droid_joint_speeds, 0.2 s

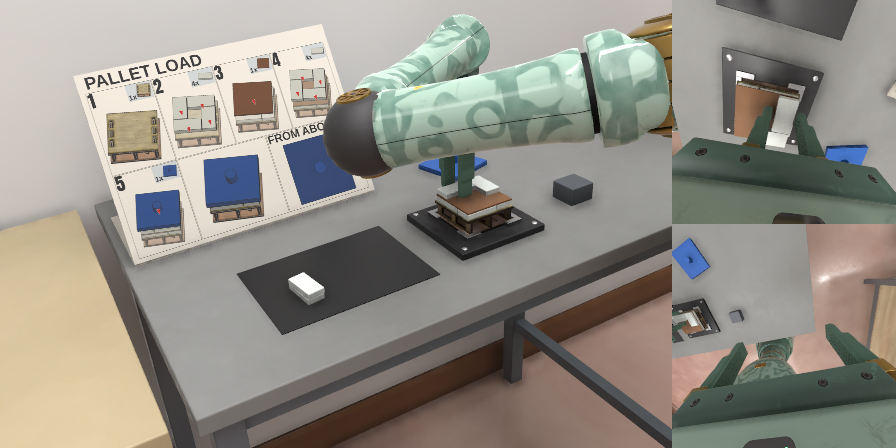R joints 142 40 -104 103 -96 120 -160, 425 -181 345, 0 0 -100, 0 -100 0, 110. L joints 80 49 -76 112 116 -115 9, 455 217 66, 1 0 -100, 100 -2 1, 33. Torso joints 300. Camera -325 794 539, 79 -37 -48, -47 -88 -9

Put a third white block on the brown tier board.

[0.00, 0.00, 0.00, 0.00, 0.00, 0.00, 0.00, 0.00, 0.07, 0.00, 0.00, 0.01, 0.08, -0.04, 0.03, 0.64, 0.000]
